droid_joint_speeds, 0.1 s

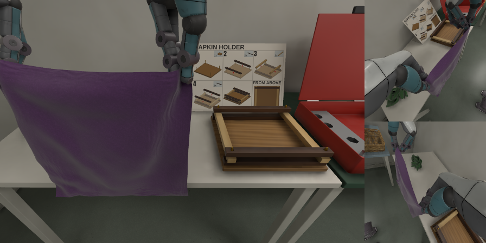R joints 152 42 -76 120 110 -81 48, 527 4 344, -26 0 -97, 74 64 -20, 0, tips 18 48 154, 31 58 153, 6 62 155. L joints 142 71 -64 120 113 -96 29, 529 279 341, -27 0 -96, -83 50 23, 0, tips 21 -50 154, 31 -64 155, 6 -63 154. Torso joints 267. Base. Head 0 35. Camera 269 0 432, 81 0 -58, 0 -100 0

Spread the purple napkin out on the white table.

[0.00, 0.00, 0.00, 0.00, 0.00, 0.00, 0.00, 1.00, 0.000, 0.000, 0.000, 0.000, 0.000, 0.000, 0.000, 0.000, 0.000, 0.00, 0.00, 0.00, 0.00, 0.00, 0.00, 0.00, 1.00, 0.000, 0.000, 0.000, 0.000, 0.000, 0.000, 0.000, 0.000, 0.000, 0.000, 0.000, 0.000, 0.00, 0.00, 0.00]
